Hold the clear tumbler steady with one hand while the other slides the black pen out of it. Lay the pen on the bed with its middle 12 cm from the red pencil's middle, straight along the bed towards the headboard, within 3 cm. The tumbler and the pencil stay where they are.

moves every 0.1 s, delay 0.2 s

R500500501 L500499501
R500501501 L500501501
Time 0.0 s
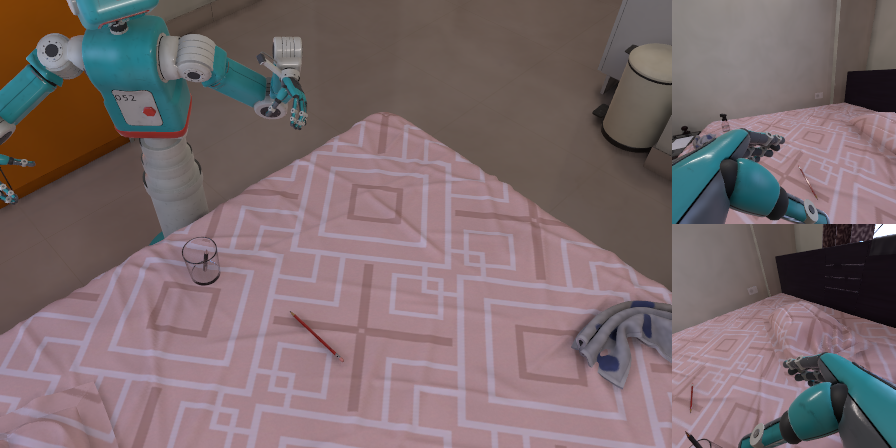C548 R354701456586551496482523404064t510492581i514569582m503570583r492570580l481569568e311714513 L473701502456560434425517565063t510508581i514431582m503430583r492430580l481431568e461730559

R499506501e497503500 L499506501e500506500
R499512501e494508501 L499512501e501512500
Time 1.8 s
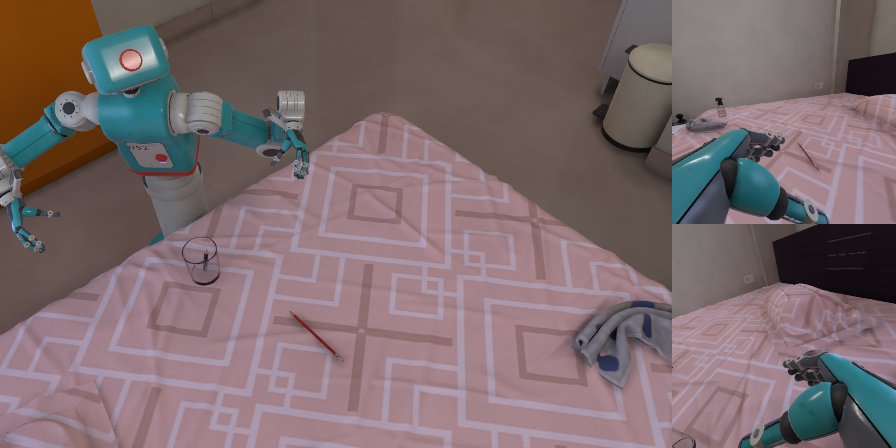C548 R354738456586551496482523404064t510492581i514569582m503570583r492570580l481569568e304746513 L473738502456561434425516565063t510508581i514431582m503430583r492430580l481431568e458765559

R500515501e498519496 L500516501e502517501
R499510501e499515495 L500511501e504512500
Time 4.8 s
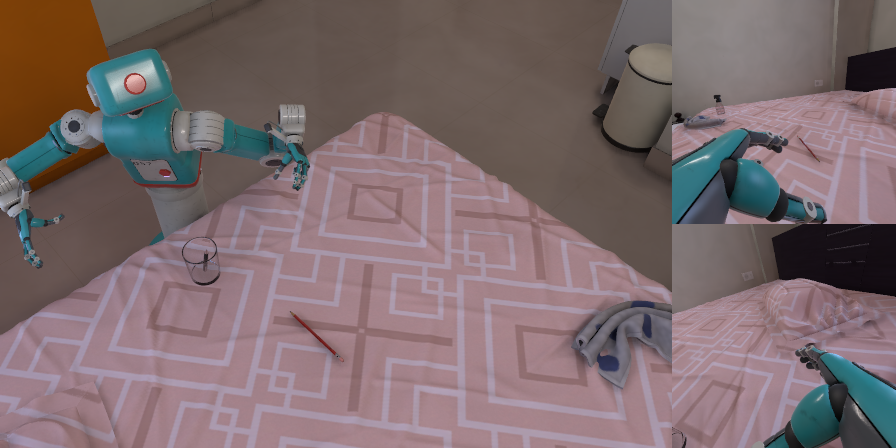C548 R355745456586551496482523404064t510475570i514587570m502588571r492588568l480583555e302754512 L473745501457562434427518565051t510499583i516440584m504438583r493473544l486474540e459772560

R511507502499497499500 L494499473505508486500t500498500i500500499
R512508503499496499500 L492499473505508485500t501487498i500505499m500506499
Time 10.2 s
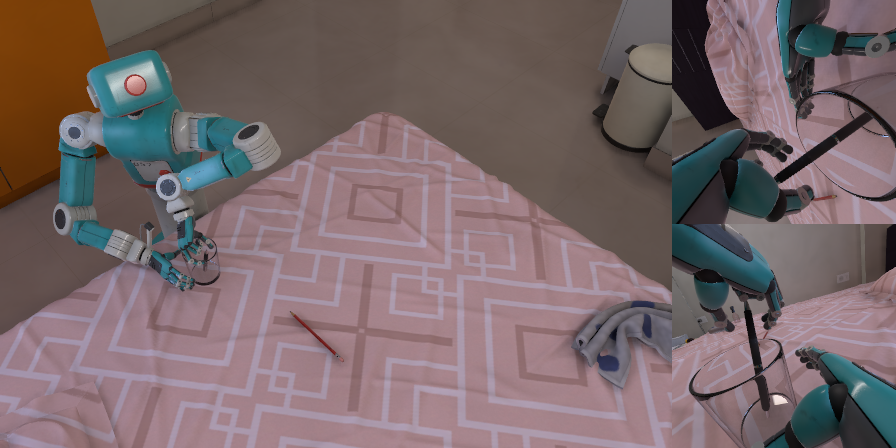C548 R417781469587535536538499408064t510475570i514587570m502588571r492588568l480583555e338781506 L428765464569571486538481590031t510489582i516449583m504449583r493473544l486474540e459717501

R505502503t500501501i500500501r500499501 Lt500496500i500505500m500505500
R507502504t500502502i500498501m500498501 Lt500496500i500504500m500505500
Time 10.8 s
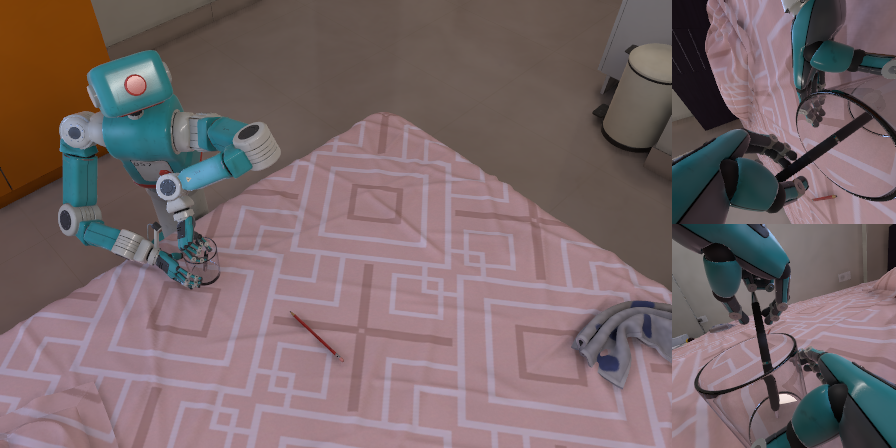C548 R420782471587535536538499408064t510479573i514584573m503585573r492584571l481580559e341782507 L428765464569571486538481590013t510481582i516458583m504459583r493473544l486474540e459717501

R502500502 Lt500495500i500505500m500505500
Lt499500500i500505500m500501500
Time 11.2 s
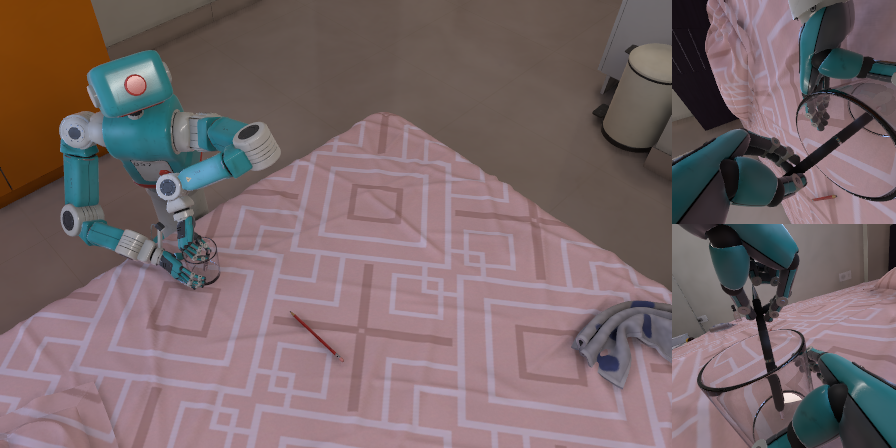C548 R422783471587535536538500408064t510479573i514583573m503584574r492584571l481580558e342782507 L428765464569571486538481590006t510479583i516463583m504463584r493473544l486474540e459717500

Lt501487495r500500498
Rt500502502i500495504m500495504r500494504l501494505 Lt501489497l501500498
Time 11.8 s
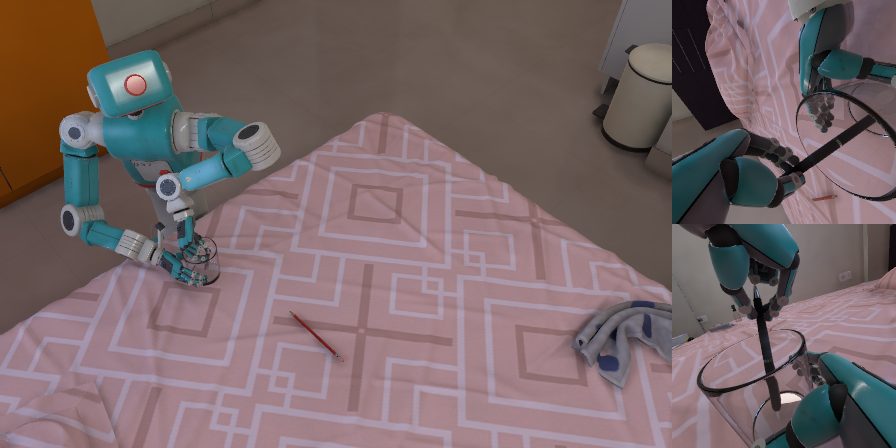C548 R422783471587535536538499408064t510483577i514578578m503577579r492577577l482571566e343782507 L428765464569571486538481590005t510477582i515463583m503462583r493473541l486474537e459717500

Rt500492495m500495501r500495501l499500500 Lr500500498
Rt500502501i500499501m500501500r500497500
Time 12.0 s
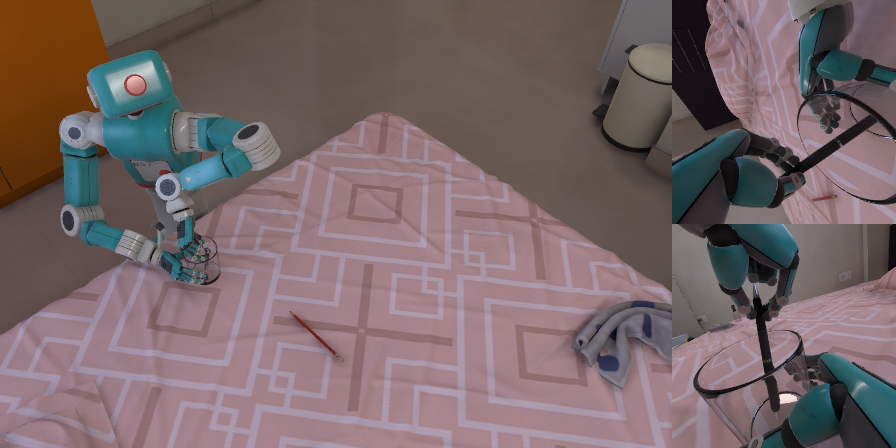C548 R422783471587535536538500408064t510487579i514572581m503570582r492570580l482565569e342782507 L428765464569571486538481590005t510478582i515463583m504463583r493473540l486474536e459717500

Rt500515505i500494502m500499500
Rm500499500
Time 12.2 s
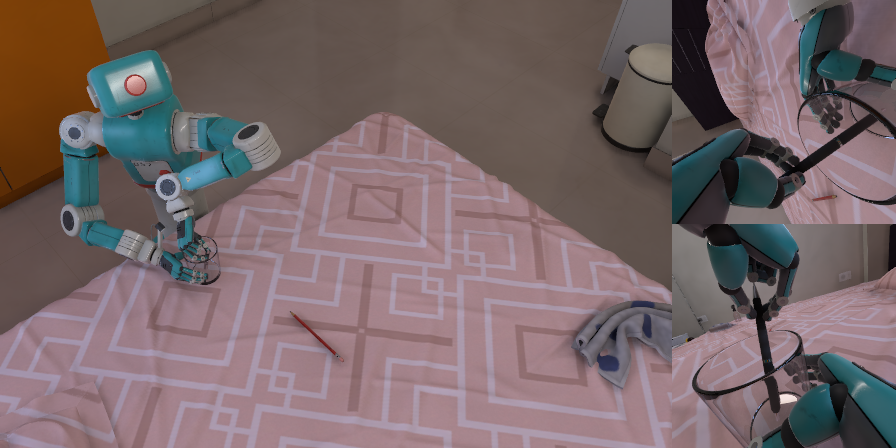C548 R422783471587535536538499408064t510483577i514572581m503570582r492567580l482564570e343782507 L428765464569571486538481590005t510478582i515463583m504463583r493473539l486474536e459717500

Ri500492502m500498500r500497501l500501500
Rr500496501 L499499501
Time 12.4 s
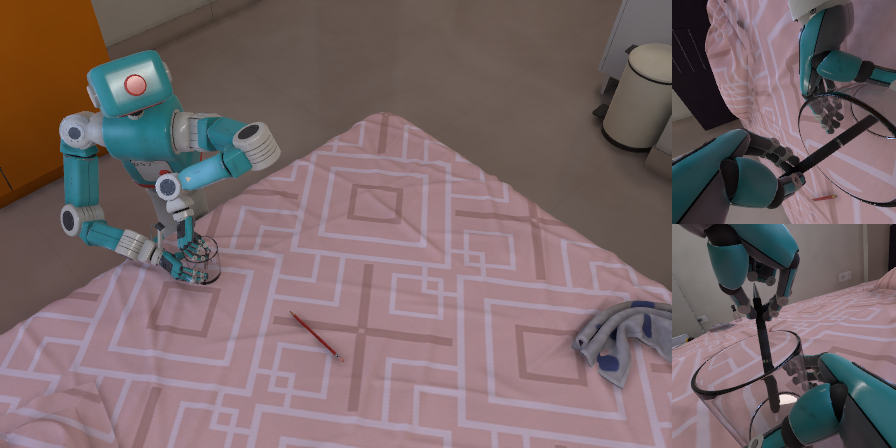C548 R422783471587535536538499408064t509487579i514572581m503570582r492567580l482565570e343782507 L428765464569571486538481590005t510478582i515463583m504463583r493473539l486474535e459717500

Rt501511503m500497501
L499499502
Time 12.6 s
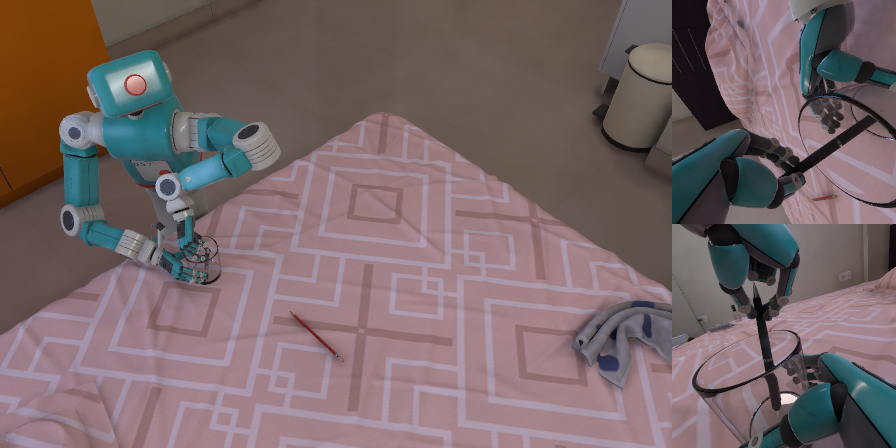C548 R422783471587535536538499408064t509489580i514571581m503570582r492567580l482565570e342782507 L428765464569571486538481590005t510478582i515463583m504463583r493473539l486474535e459717500

hold
L500498501
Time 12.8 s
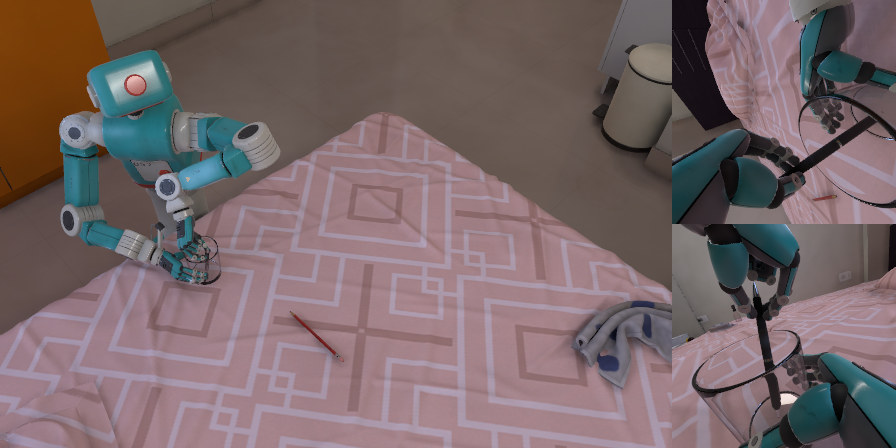C548 R422783471587535536538499408064t510489580i514571581m503570582r492567580l482565569e342782507 L428765464569571486538481590005t510478582i515463583m504463583r493473539l486474535e458717500

L500494500
L501488499
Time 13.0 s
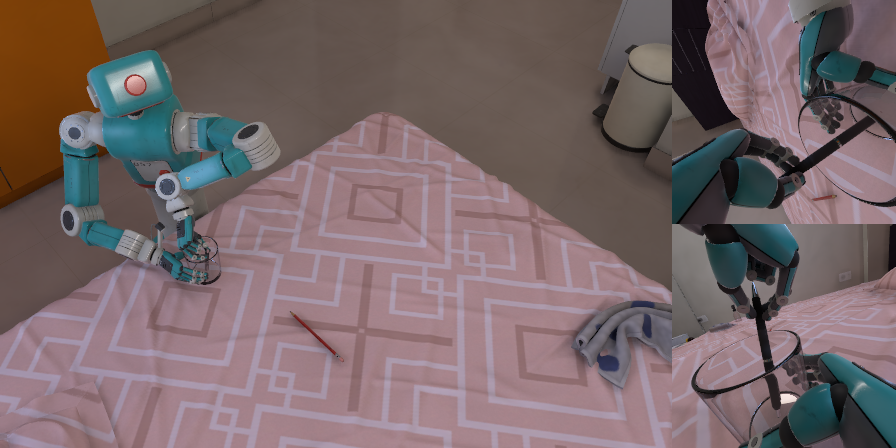C548 R422783471587535536538499408064t510489580i514571581m503570583r492567580l482565569e343782507 L428765464569571486538481590005t510478582i515463583m504463583r493473539l486474535e458717500

Rt501509503 L502482497
L502477497
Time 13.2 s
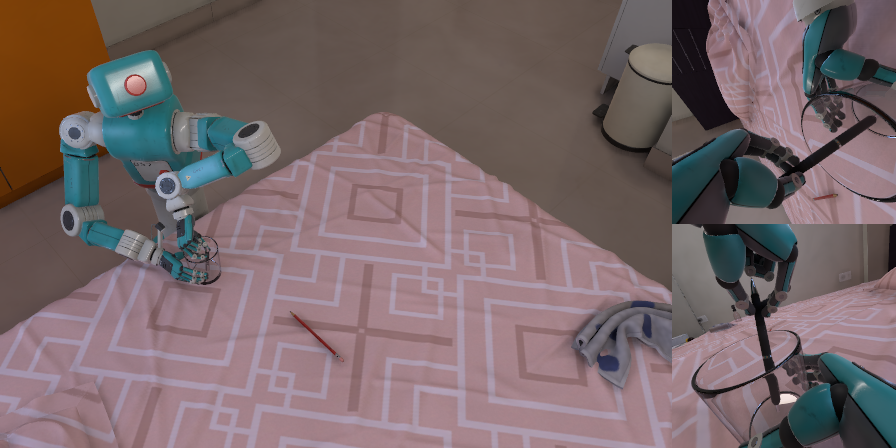C548 R422783471587535536538499408064t510489580i514571581m503570583r492567580l482565569e342782507 L428764464569571486538481590004t510478582i515463583m504463583r493473539l486474535e459716501

L502472497
L503469497t499490497i500504499r500499499l500499499
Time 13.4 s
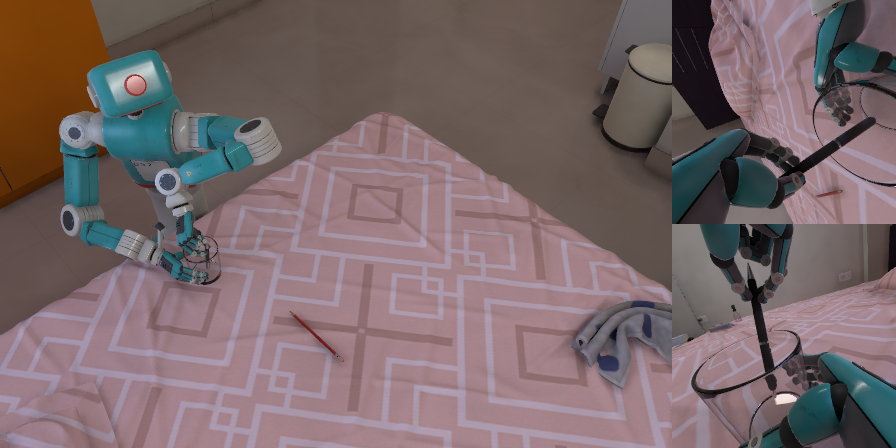C548 R422783471587535536538499408064t510488580i514570581m503570583r492567580l482565569e342782507 L429760463569571486538481590004t510477582i515464583m504463583r493473539l486474535e459715502

L502467497
L501468498e499493504
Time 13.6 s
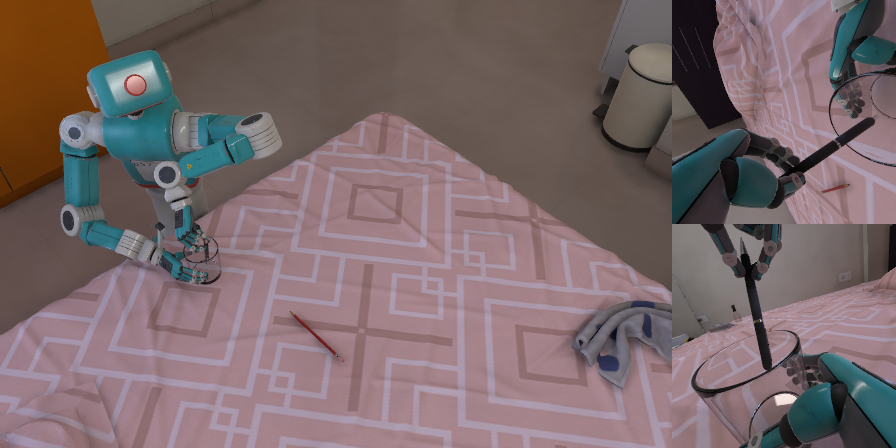C548 R422783471587535536538499408064t510488580i514571581m503570583r492567580l482565569e342782507 L430752462569571486538481590004t510477582i516464583m504463583r493473539l486474535e460712506

L500473499
L500479500
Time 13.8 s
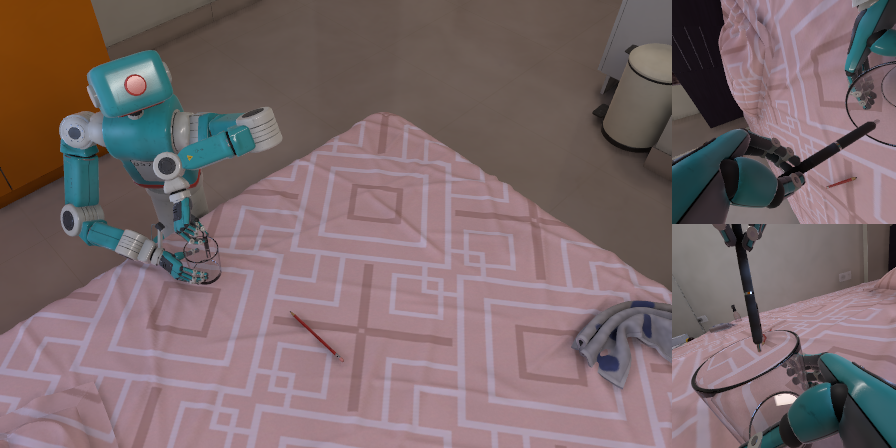C548 R422783471587535536538499408064t510488580i514571581m503570583r492567580l482565569e342782507 L430746462569571486538481590004t510477582i516464583m504463583r493473538l486473535e460710507

L500487500
hold
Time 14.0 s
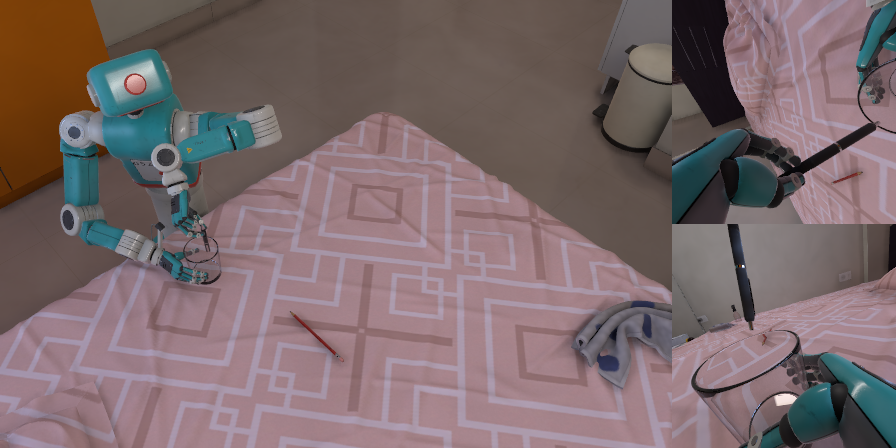C548 R422783471587535536538499408064t510488580i514571581m503570583r492567580l482565569e342782507 L430741461569571486538481590004t509477582i516464583m504463583r493472538l486473534e460709507

hold
hold
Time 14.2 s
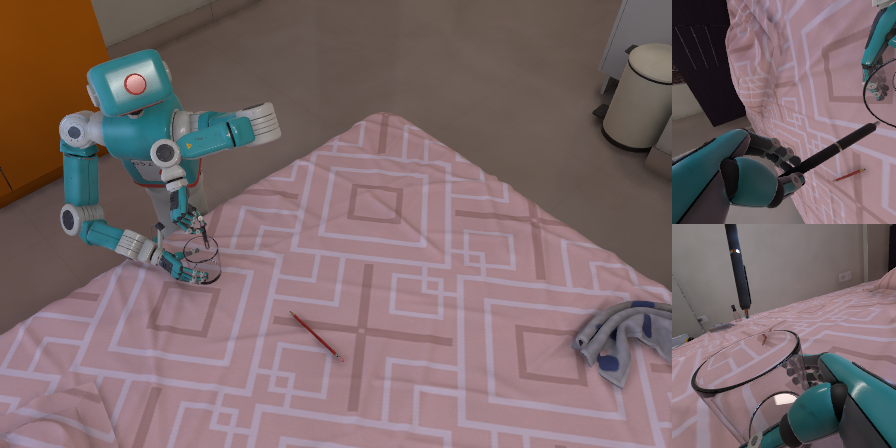C548 R422783471587535536538499408064t510488580i514571581m503570583r492567580l482565569e342782507 L431739461569571486538481590004t509477582i516464583m504463583r493472538l486473534e460708508

Rt500505502i500497501m500498500r500498500 L503494497498498502500
Rt500499500i500499500m500500501r500500501 L508487492496495505500
Rt500498499i500502499m500502499r500502500l500502499 L514484487495492508500
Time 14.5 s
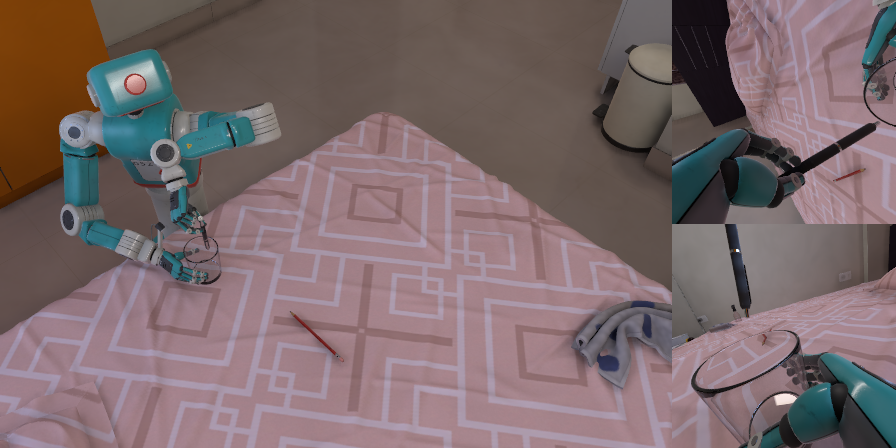C548 R422783471587535536538499408064t510488580i514571581m503570583r492567580l482565569e342782507 L431739461569571486538481590004t509477582i516464583m504463583r493472538l486473534e460708508

R498498501t500496498i500504498m500505498r500504499l500504498 L517485483493490510500
R493496499t501494496i500511493m500511493r500514493l499512491 L519490480492488511500t501490497
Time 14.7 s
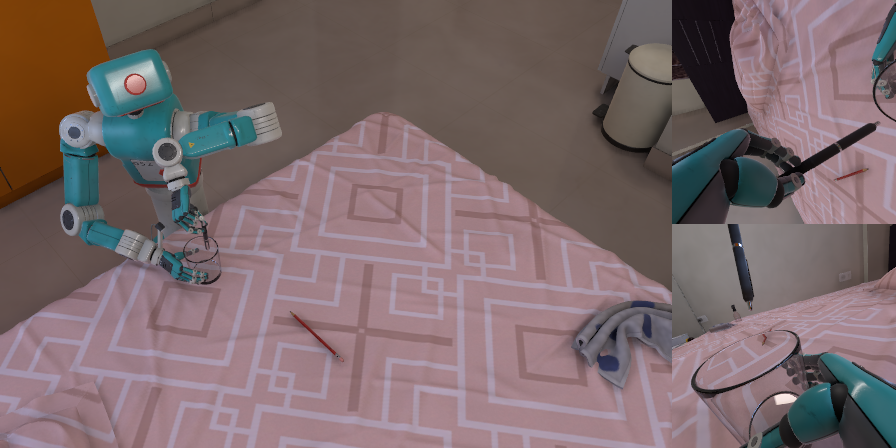C548 R422783471587535536538499408064t509487579i514571581m503570583r492567580l482565569e342782507 L432737459567573486536485592004t509477582i516464583m504463583r493472538l486473534e460708509

R487494497t500490492i500515490m500514490r500517490l499514488 L520494480491488511500
R481491494t499491492m500512491l499511490 L519499480491488511500
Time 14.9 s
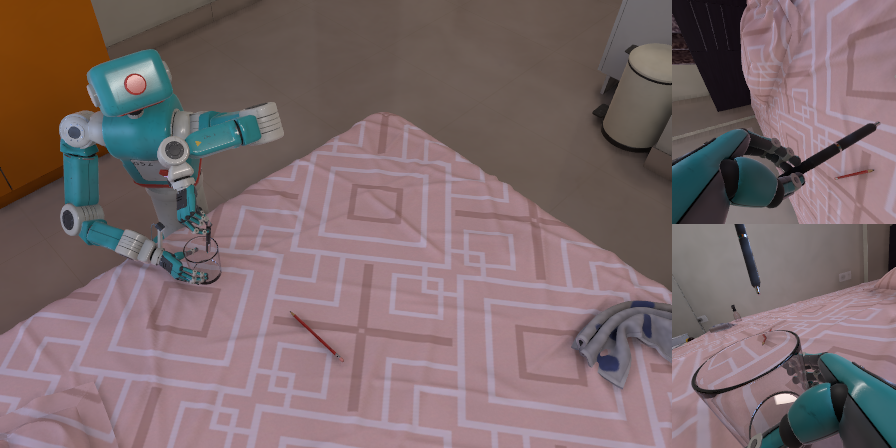C548 R422783471587535536538499408064t509485578i514573580m502572582r492569580l482567568e342782507 L436734455562577488530492595004t509477582i516464583m504463583r493472538l486473534e461709510

R475487492t499495494i500506495m500508494r500508494 L518503482491488512500
R469482490r500504496 L517506483491488512500
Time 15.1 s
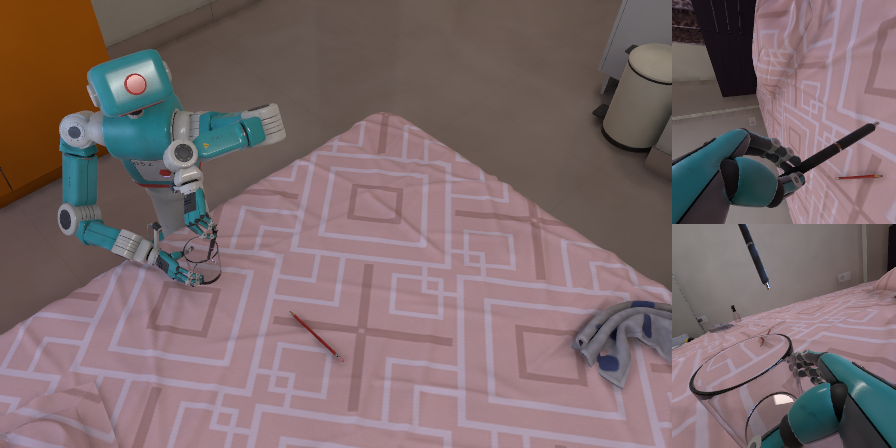C548 R419782470587535536538499408064t510480575i514581575m502580577r492579575l481575563e340781507 L440733451556582488521500598004t510477582i516464583m504463583r493472538l486473534e462710510

R465478490t503499499l499503497 L517508484491487512500
R465474491t502500500l499503497e479489497 L516510485492487511500
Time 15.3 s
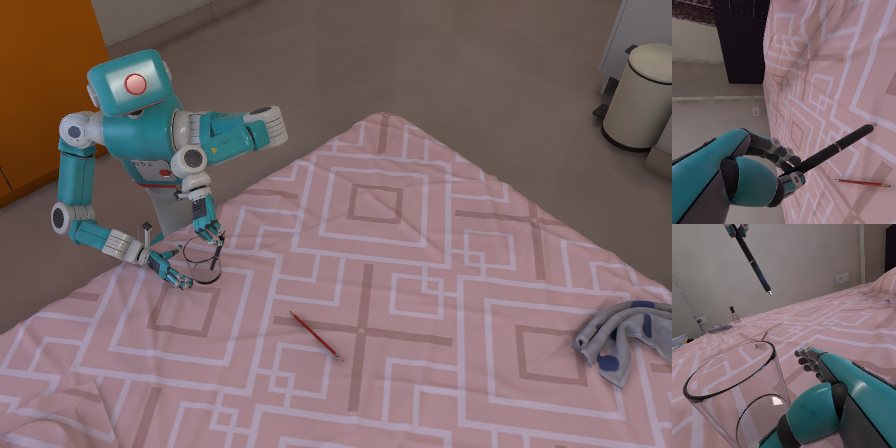C548 R414780468587535536538500408064t509476571i514587571m502586572r492585571l481579559e336780506 L444734447550586487512508599004t510477582i516464583m504463583r493472538l486473534e463712509

R466471493t500500499l499503496 L515511486492488511500
R469471494t499500500 L515512487491488512500
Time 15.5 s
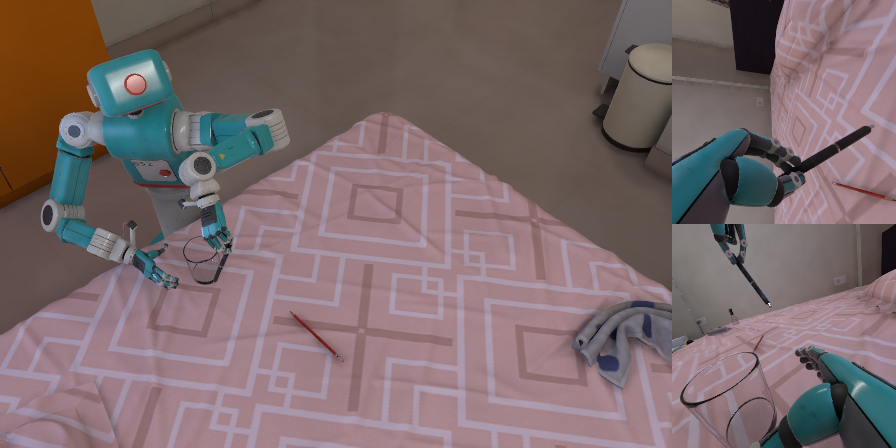C548 R407775466587535535538500407064t510475570i514587570m502588571r491587569l480580558e331777505 L448735443543589486502515599003t510477582i516464583m504463583r493472538l486473534e464714509

R473472496 L514513487491488512500
R480475498 L513514488491488512500
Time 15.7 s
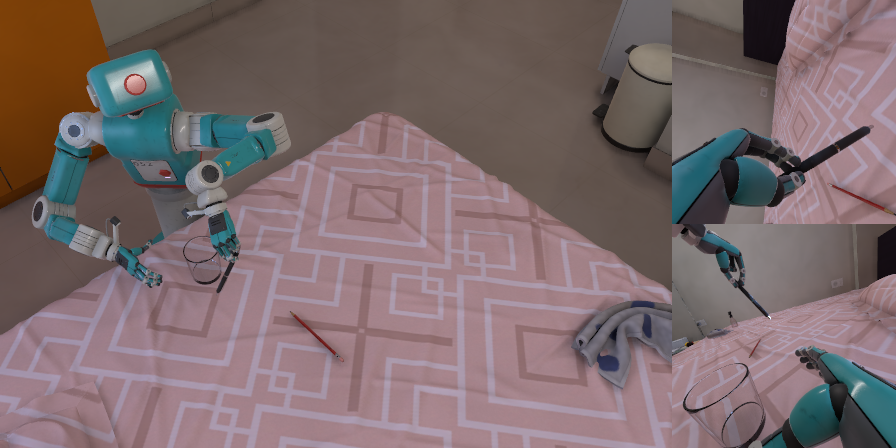C548 R399769464587535536538499408064t511475570i514587570m502588571r491588568l480582556e326775505 L451738439537592485491520598003t510477582i516465583m504463583r493472538l486473534e465716508

R485480499 L512515489491488511500
R492489500 L512515489491488511500
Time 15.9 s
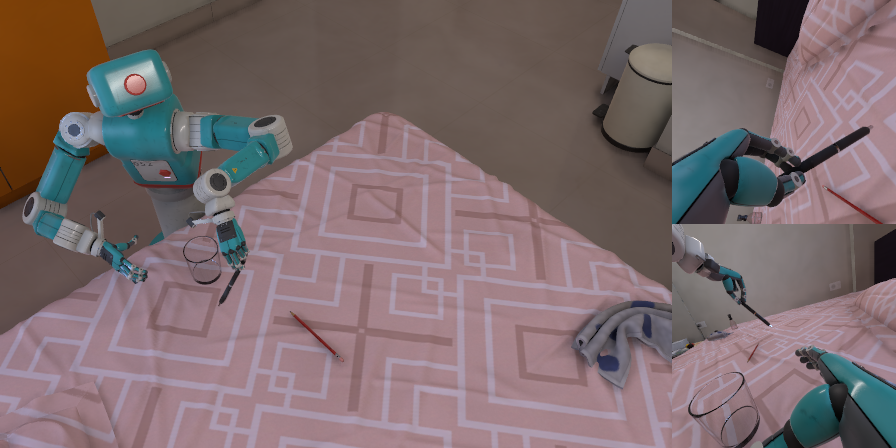C548 R394763463587535536538499408064t510475570i514587570m502588571r491588568l480583555e323772504 L454741436530594482480525595003t510477582i516465583m504463583r493472538l486473534e465718508

L512516489491488512500
L511517490492487512500
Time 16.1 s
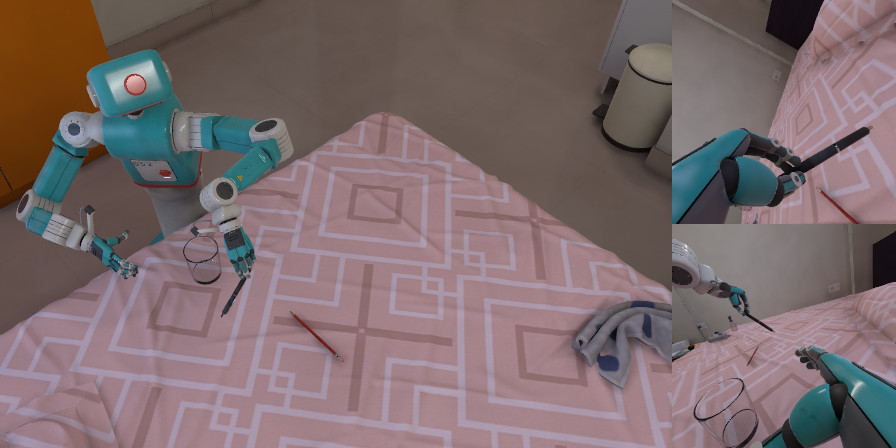C548 R390759462587535536538499408064t510475570i514587570m502588571r491588568l480583555e321770503 L457745434524595478470529591003t510477582i516465583m504463583r493472538l486473534e466720507

L511518491492487512500
L511519491491488511500
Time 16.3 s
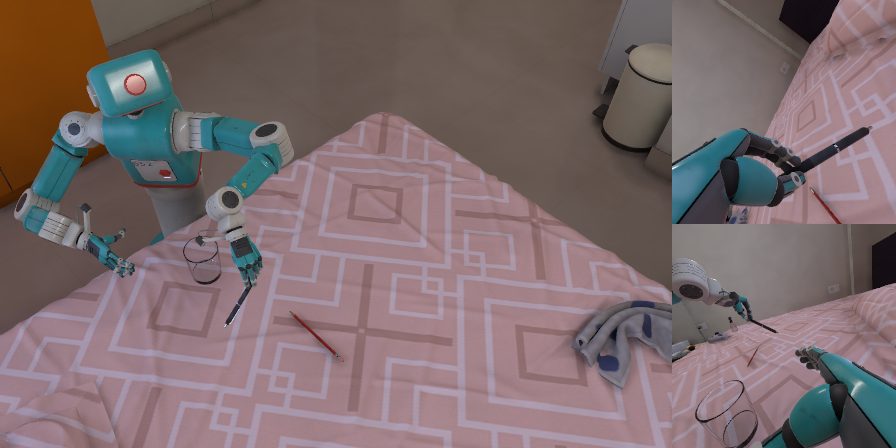C548 R390758462587535536538499408064t510475570i514587570m502588571r491588568l480583554e320769503 L459748431518595474459531586003t510477582i516465583m504463583r493472538l486473534e466722506

L511520491491488511500
R499499501 L509521492491488512500
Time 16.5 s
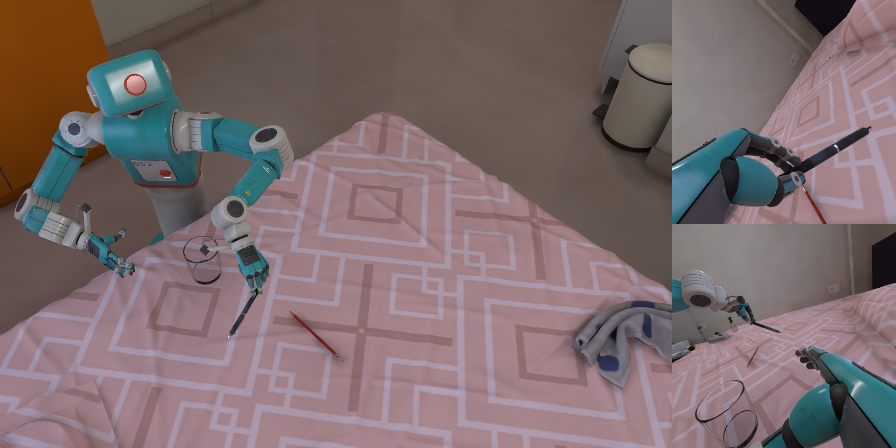C548 R390758462587535536538499408064t510475570i514587570m502588571r491588568l480583554e320769503 L462753428511594468446532578003t510477582i516465583m504463583r493472538l486473534e466725505

L509521492491488512500
L509523492491488512500e492508490
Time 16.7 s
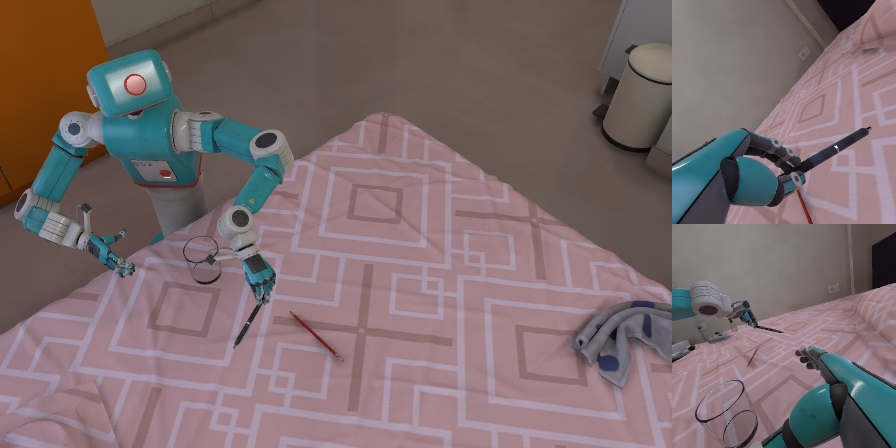C548 R390758462587535536538499408064t510475570i514587570m502588571r491588568l480583554e320769503 L464757426507593464439532572003t510477582i516465583m504463583r493472538l486473534e466726504

L508525493492488512500e490506487
L508527494492488511500e489508486
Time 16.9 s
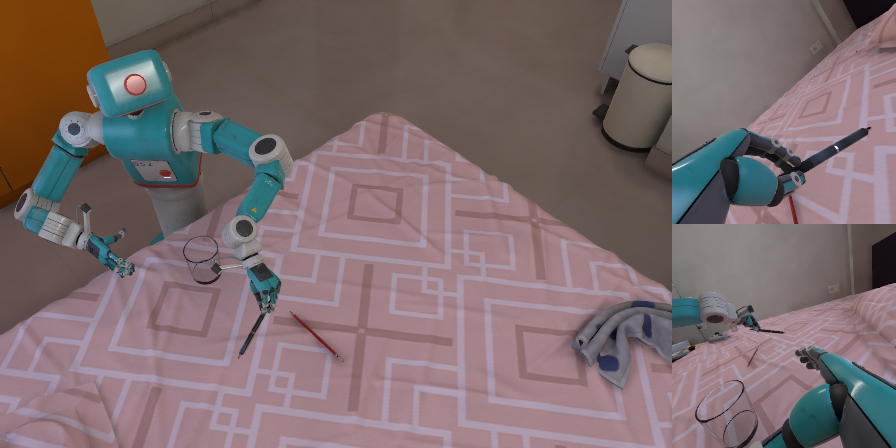C548 R390758462587535536538499408064t510475570i514587570m502588571r491588568l480583554e320769503 L467763423501590457428530562003t510477582i516465583m504463583r493472538l486473534e464729502

L508529494491488511500e487511484
L506531495492489510500e487516485
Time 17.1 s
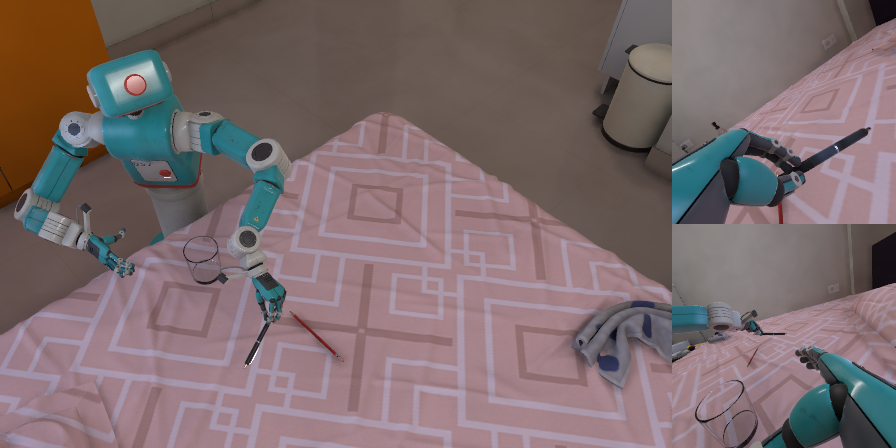C548 R390758462587535536538499408064t510475570i514587570m502588571r491588568l480583554e320769503 L468767422498588453422528556003t510477582i516465583m504463583r493472538l486473534e464729501

L504532497494491509500t499491497e486518485
L503532498496494505500e485519487
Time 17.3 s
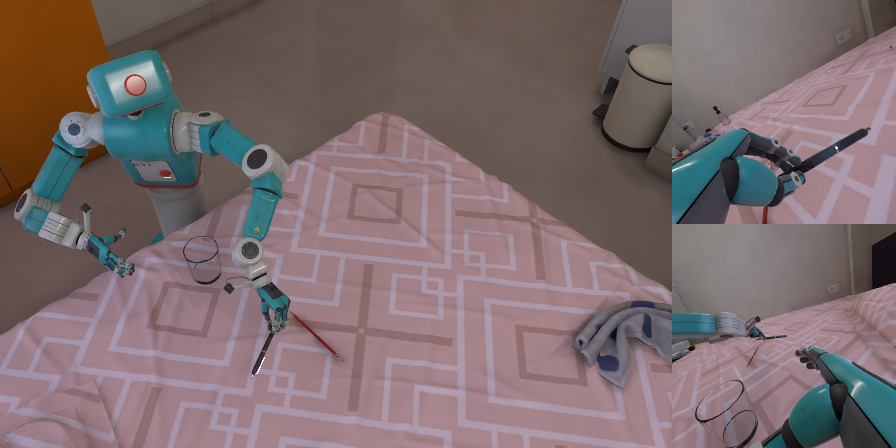C548 R390758462587535536538499408064t510475570i514587570m502588571r491588568l480583554e320769503 L470773420495585448415524547003t510477582i516465583m504463583r493472538l486473534e462731498

L502529499e483517486
L500523501500500500500e483511487
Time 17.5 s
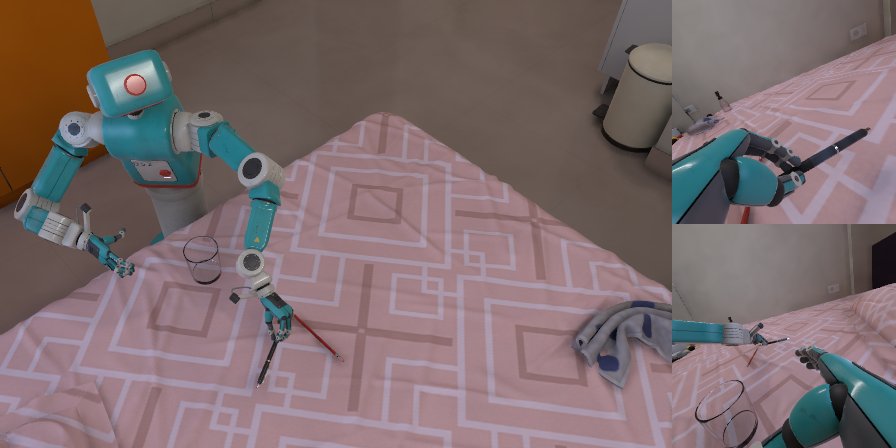C548 R390758462587535536538499408064t510475570i514587570m502588571r491588568l480583554e320769503 L471780419493582444411520540003t510477582i516465583m504463583r493472538l486473534e459735496

L499516501e482506488
L500507502e487503492
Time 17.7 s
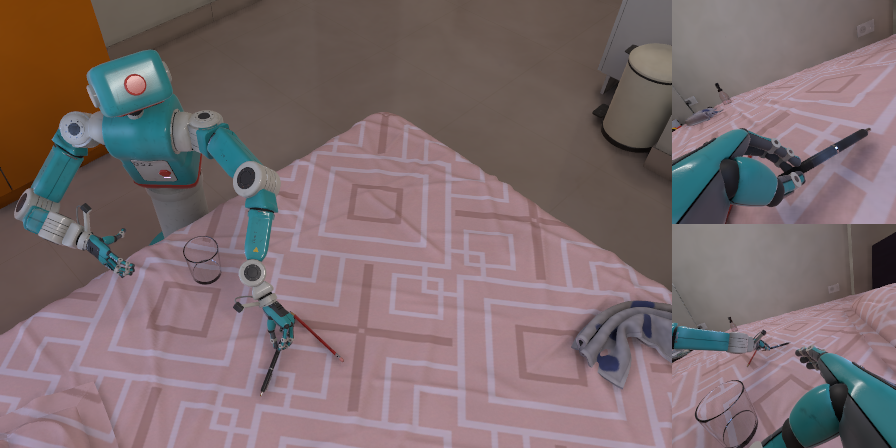C548 R390758462587535536538499408064t510475570i514587570m502588571r491588568l480583554e320769503 L472787418494581442409520538003t510477582i516465583m504463583r493472538l486473534e456738493

L499501502t499494498i499502499m500504498
Lt499493498m500504499r500500501
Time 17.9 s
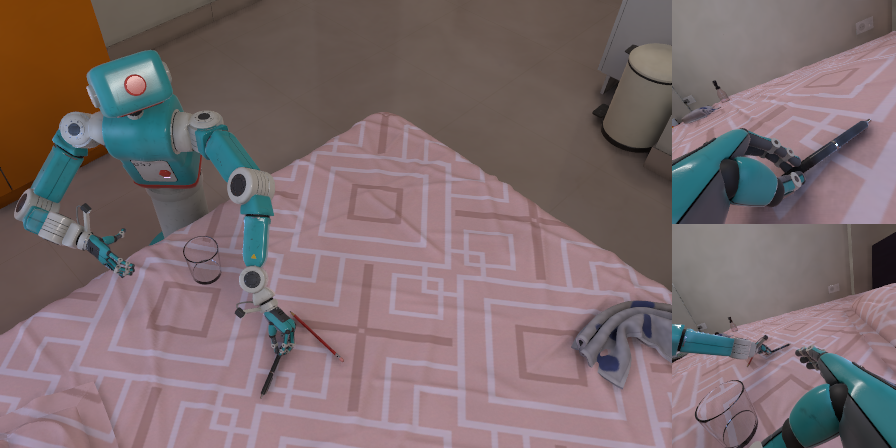C548 R390758462587535536538499408064t510475570i514587570m502588571r491588568l480583554e320769503 L472791418493581442410519538003t510477582i516465582m504463583r493472538l486473534e453739491

Lt499492497
Lt499493498m500503499
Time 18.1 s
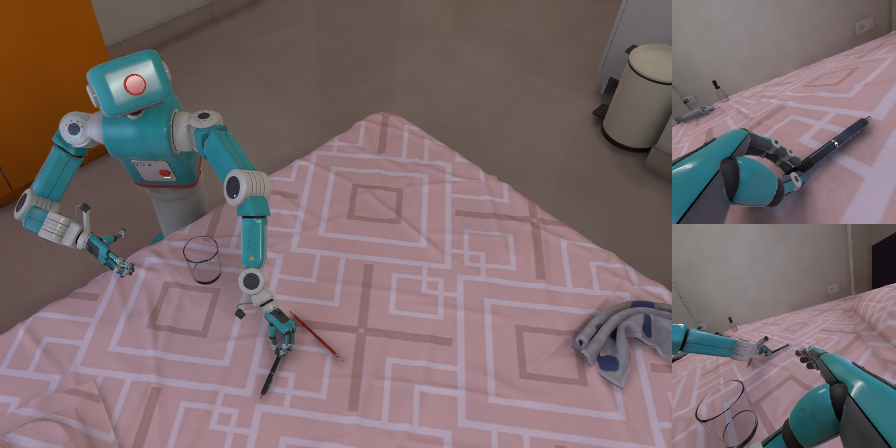C548 R390758462587535536538499408064t510475570i514587570m502588571r491588568l480583554e320769503 L472791418493581442410520538003t510477582i516465582m504463583r493472538l486473534e452739490

Lt500498500i500501500m500501500r500500499
Lt500501500i500499500m500499500r500500499
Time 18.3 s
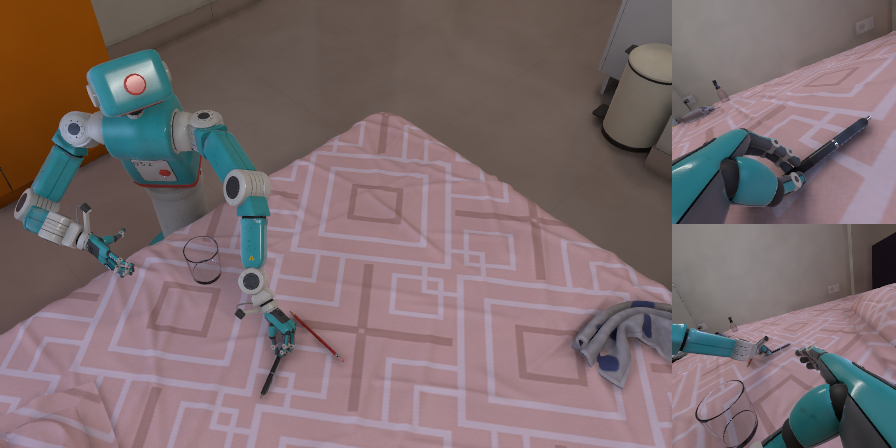C548 R390758462587535536538499408064t510475570i514587570m502588571r491588568l480583554e320769503 L472791418494581442410520538003t510477582i516465582m504463583r493473539l486473534e452739490

Lt500503500i500497500m500497500
Lt499505500i500495500m500494500
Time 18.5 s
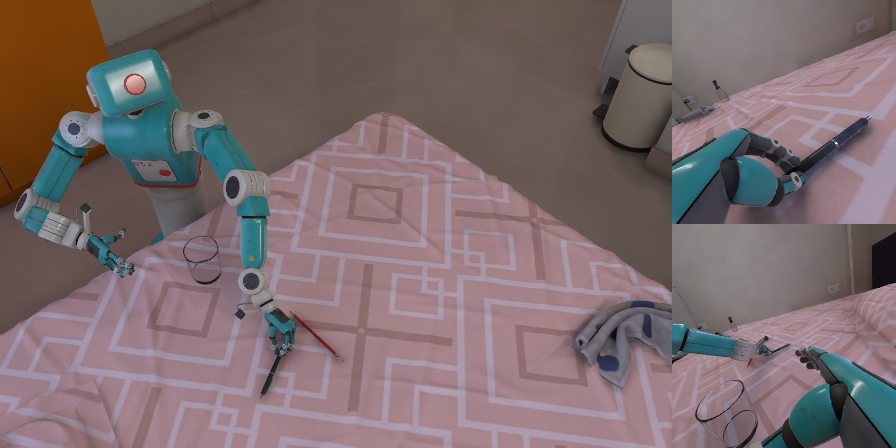C548 R390758462587535536538499408064t510475570i514587570m502588571r491588568l480583554e320769503 L472791418494581442410520538004t510477582i516464583m504463583r494473538l486473534e452739490

Lt499518500i500481500m500482500r500501502l500501502
Lt499533498i500469499m499468498r500501503
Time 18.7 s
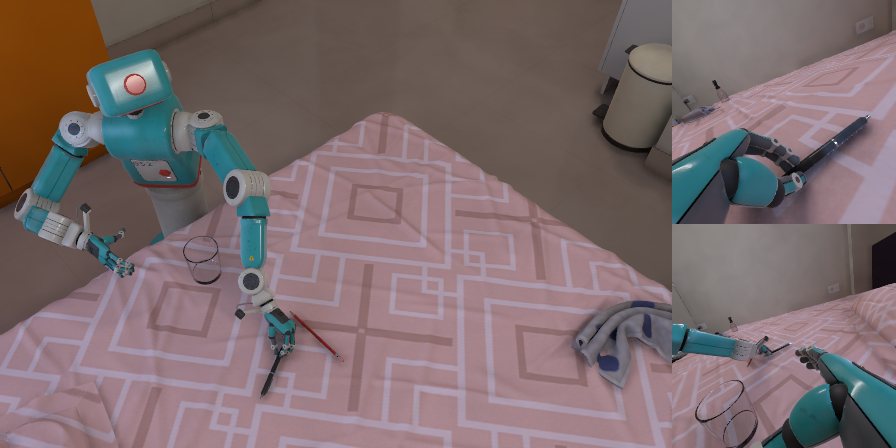C548 R390758462587535536538499408064t510475570i514587570m502588571r491588568l480583554e320769503 L472791418494581442410520538006t511478582i516463582m504461582r494473538l486473534e452739490

L499500503t499540494i500472499m500473499
Lt497538491i500484499m500485500l500500501
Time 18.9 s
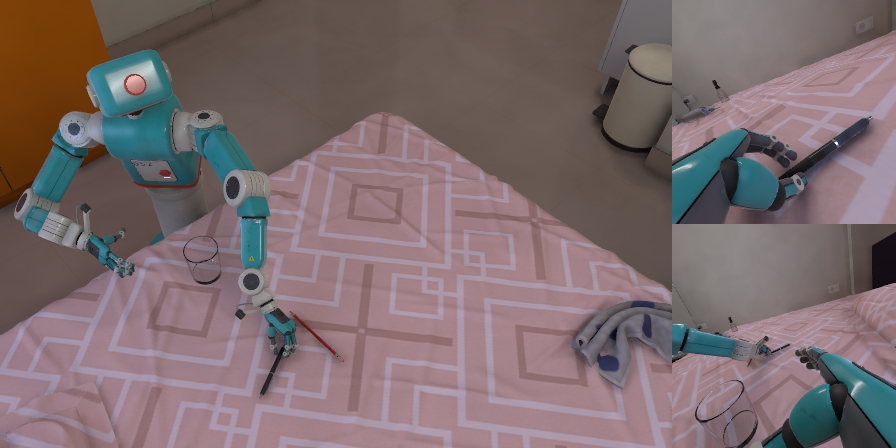C548 R390758462587535536538499408064t510475570i514587570m502588571r491588568l480583554e320769503 L472791418494581442410520538020t512482582i516452583m504450583r494473539l486474535e452739490

Lt493528488r500500501
Lm500501500r500500503l501500503
